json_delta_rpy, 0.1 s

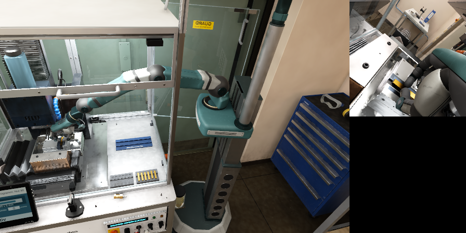R 829 233 1152, 12 7 -99, 97 22 13, 0, tips 18 35 106, 19 53 108, 7 45 63. Base. Camera 323 1013 1958, -4 -79 -62, -100 0 7

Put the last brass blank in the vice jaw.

{"arm": {"position": {"x": 0.0, "y": -0.2, "z": -1.5}}}
